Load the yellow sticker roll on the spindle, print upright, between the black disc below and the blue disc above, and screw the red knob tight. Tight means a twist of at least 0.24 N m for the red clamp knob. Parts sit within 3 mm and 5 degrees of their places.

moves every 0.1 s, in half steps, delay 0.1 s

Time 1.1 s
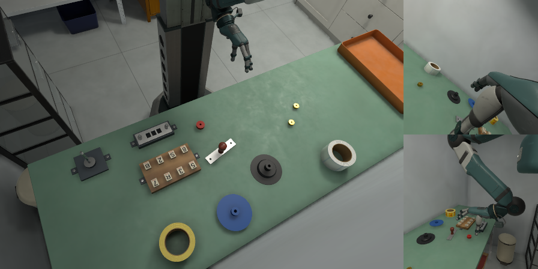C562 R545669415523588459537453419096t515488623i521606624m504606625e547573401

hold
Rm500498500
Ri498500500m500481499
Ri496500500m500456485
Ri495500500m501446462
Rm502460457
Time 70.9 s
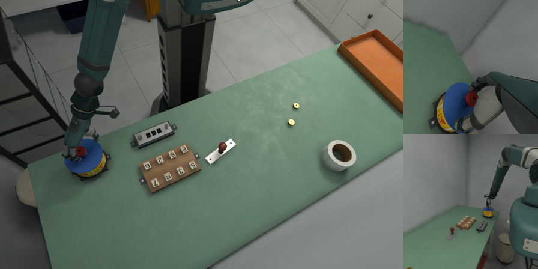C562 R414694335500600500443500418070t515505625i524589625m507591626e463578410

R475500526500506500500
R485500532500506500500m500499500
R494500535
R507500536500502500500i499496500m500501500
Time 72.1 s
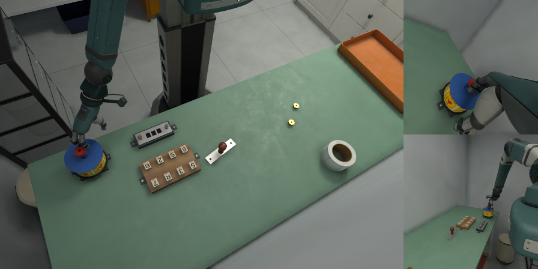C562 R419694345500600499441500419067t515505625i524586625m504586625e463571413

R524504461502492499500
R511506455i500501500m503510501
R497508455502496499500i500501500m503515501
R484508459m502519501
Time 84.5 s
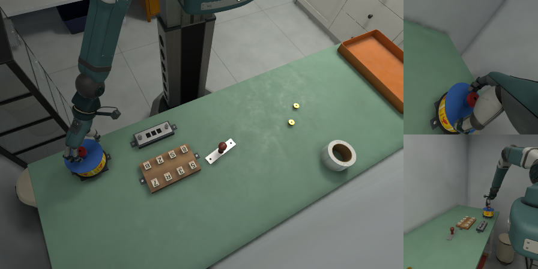C562 R415695334500600500443500418074t515505625i524589626m508598625e463578410

R474500518500504500500m499493500
R476500524500506500500
R485500532500506500500i499498500
R490500530500504500500
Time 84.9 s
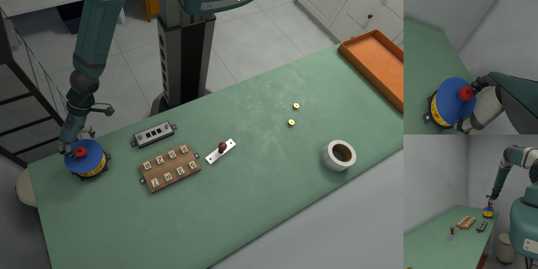C562 R410695338500600500440500420071t515504625i525591625m506590625e461578411

R480500508
R471500481500502500500i499496500
R491500455500498500500i500499500
R523500443500492500500
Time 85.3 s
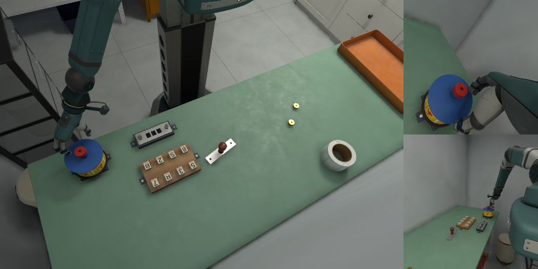C562 R406695338500600500438500421070t515504625i523588625m506590625e459579412

R553498453500488500500
R566498476500488500500i500501500
R555498511
R536500535
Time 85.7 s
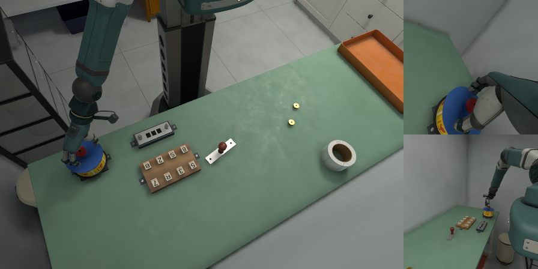C562 R417695330500600500445500417070t515504625i524589625m506590625e463581409

R509500529500502500500
R488502510
R476502505500504500500m499493500
R472500511500506500500m498492500
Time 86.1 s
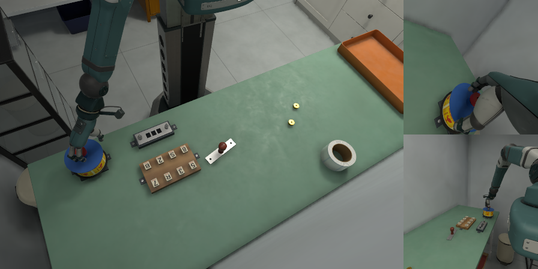C562 R418695334500600500445500417073t515504625i524589625m508594625e464577409

R474500516500506500500m498492500
R475500520500506500500m497491500
R478500523500506500500i500499500m498490499
R480500525
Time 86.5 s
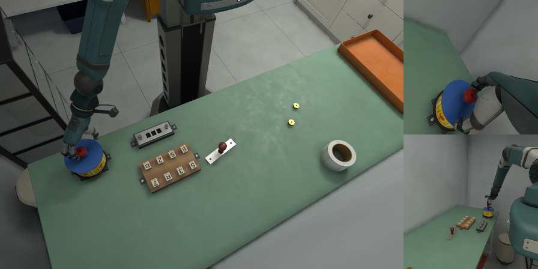C562 R413695336500600500442500419073t515504625i524593625m506591626e462578411

R487500527502504499500i499493501m500494499
R491500526500504500500i499491501m501500500
R475500507500504500500i499489501m501504501
R464500484500504500500i499488501m501505501
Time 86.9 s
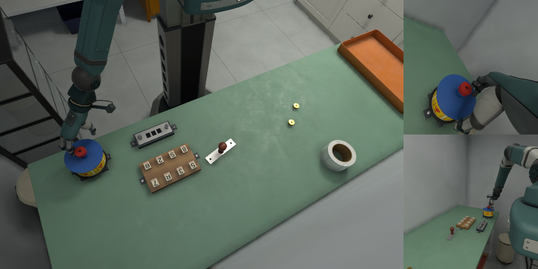C562 R410695341500600500439499420070t515504625i524595625m506585625e461576412

R483500457500498500500
R518502442500492500500i500501500
R551500453500488500500i500504500
R566500478500490500500
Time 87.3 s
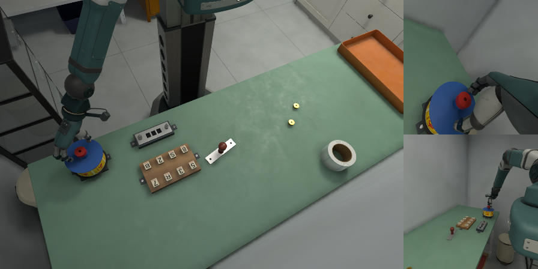C562 R410695332500600500442500419068t515504625i523586626m507589625e460582410

R554498513
R536500535
R508498527
R488500508502502499500
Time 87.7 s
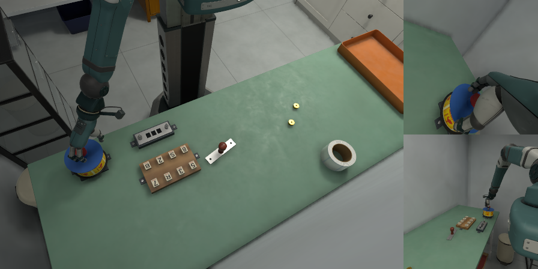C562 R419695334500600500445499417072t515504625i523589626m507595626e465577409

R476502505502504499500m498493500
R472500512500506500500m498493500
R474500516500506500500m497492500
R475500520500506500500m497491499
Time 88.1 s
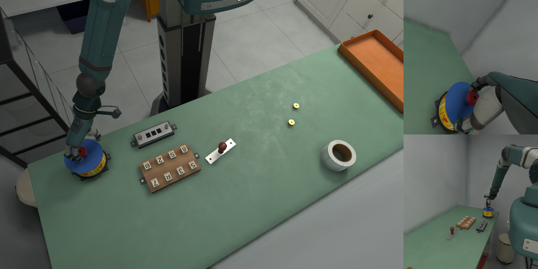C562 R415695335500600500443500418072t515504625i523589626m508594626e463578410

R478500523500506500500i500499500m498490499
R478500525m499491499
R485500527500504500500i498495500
R488502529500504500500i498492501m501497500
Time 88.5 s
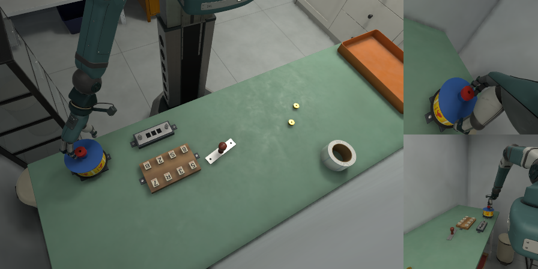C562 R411695338499600500441500419071t515504625i525596625m505585625e461577411

R476502509501506498500i498489501m501503501
R462500486i498487501m501505501
R483500457500498500500i499493500
R516502443500492500500i500501500
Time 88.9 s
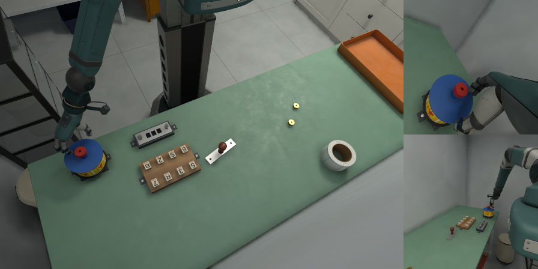C562 R406695338500600500438500421067t515504625i523585625m506588626e459579412

R551500453500488500500i501504500
R566498478498488501500i501504500
R555498511
R536500535500498500500
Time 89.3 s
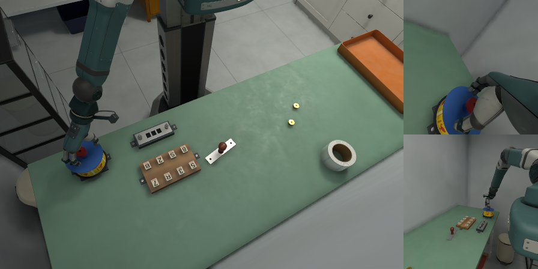C562 R417695331500600500445500417069t515504625i524589625m506589626e463581409

R506500527500502500500
R486500510
R477500507502504499500m499493500
R474500510m498493499
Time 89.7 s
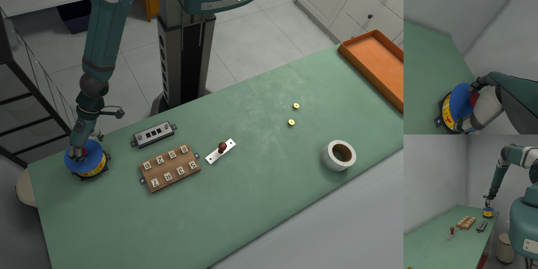C562 R418695334500600500444500417072t515504625i524589625m509593626e464577409

R478500511499504498500m497493499
Rm497492499
Rm496491500
R494500508500502500500m496490500
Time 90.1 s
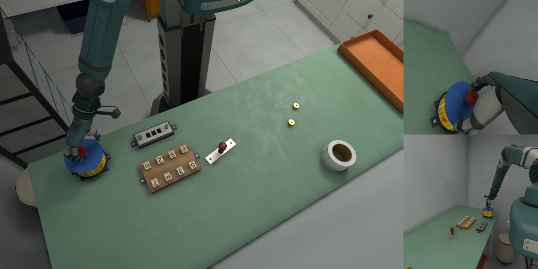C562 R416695335500600500443500418072t515504625i524589625m508594625e463578410

R493500511m497489499
R486500515500504500500m497488499
R477500521500506500500
R475502526m497487499
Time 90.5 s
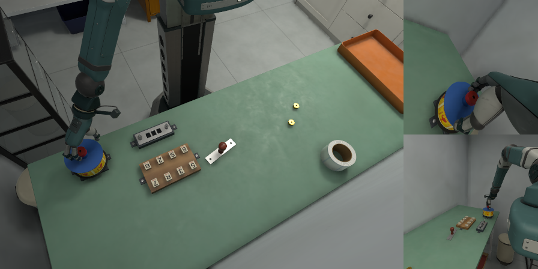C562 R415695335499600500443499418072t515504625i524590625m506593625e463578410

R477502528501506498500m499488499
R486500529501506498500i498495500
R490500528500506500500i498492501m501499500
R476500509500504500500i498489501m502507501
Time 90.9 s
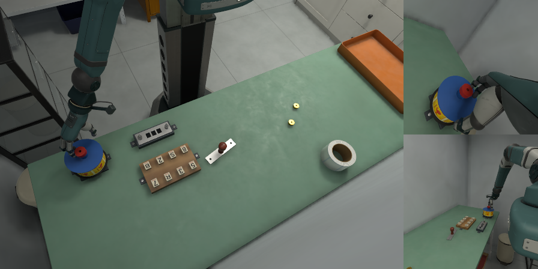C562 R411695340500600500440500420070t515504625i525597624m504581624e461577412

R461502489i498487501m502508501
R470500478503494503500
R494502479507484508500i501501500m501503500
R511498480508476512500i501504500
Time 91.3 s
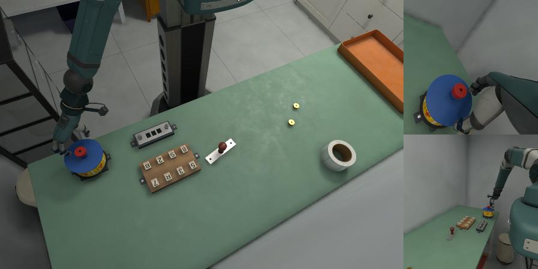C562 R406695338498600502441500419067t515504625i523585625m506588625e459580412

R515500481507472517500m500501500
R514500483507472517500
R512502486507472517500t500504500i500495500m500495500
R511500488508472519500t500509500
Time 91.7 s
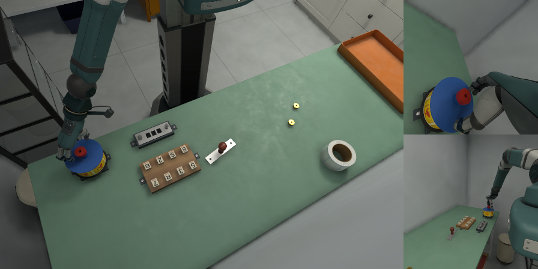C562 R408695334486599506458500409069t515505625i524588625m506589625e461581410

R510500491508472519500t500503500i500495500m500495500
R508500493506474519500t500503500i500496500m500495500
R508502493504474522500t500499500i500499500m500499500
R509502495504474522500t500507500i500497500m500497500
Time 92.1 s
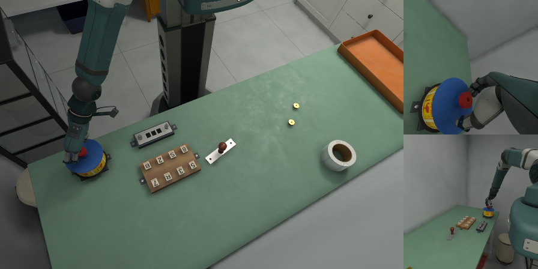C562 R409695332471595507477500403057t515510625i524582625m507582625e462581409

R509502495504474522500t500503500i500498500
R507500496503478522500t501508499i500495500m500495499
R506502498501480518500t500503500i500496500m500496500
R504502499500486515500t500504500i500495500m500495500
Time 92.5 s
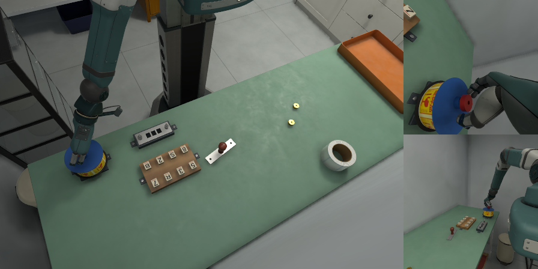C562 R410695331455589502495500400047t515516624i524578625m506579625e464581408

R504500499498492509500t500503500i500495500m500496501
R502500499499496504500t500504500i500495500m500495500
Rt500504500i500495500m500495500
R500500500t500504500i500495500m500495500
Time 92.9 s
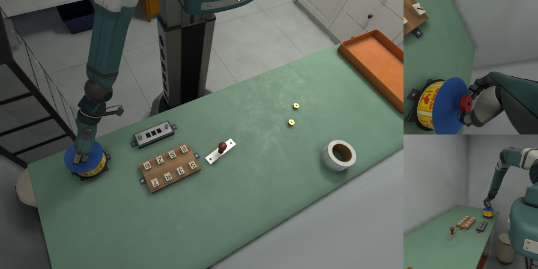C562 R410695331450586499501500400038t515520625i524572625m506573625e464581408

Rt500504500i500495500m500495500
Rt500501500i500495500m500495500
Ri500501500m500495500
Rt500503499i500498499m500499499
Rt501514497i499493498m500496498
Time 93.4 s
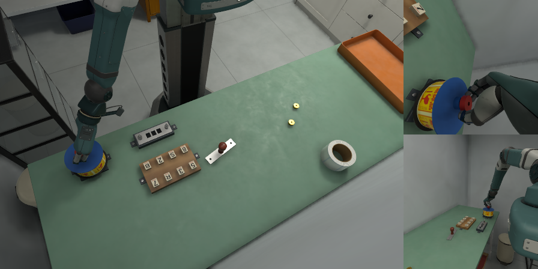C562 R411695331450586499501500400032t515522625i524569626m506567626e464581408

Rt502523494i499488497m499491496
Rt502520495
hold
Rm500492497
R500500500499502498500
R498498501499508490500
R498498499501516483500
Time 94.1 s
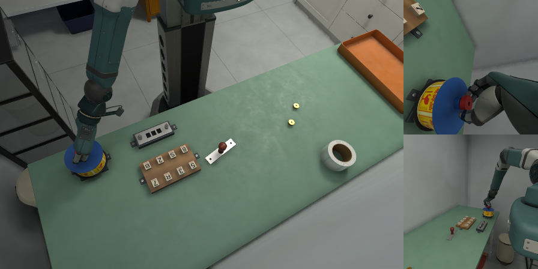C562 R410696331451587500499499400028t515524624i524567625m506566625e464581408

R496498499500520479500
R496498499497522478500
R496498499496524478500t503520495
R496498499496524480500m500493498
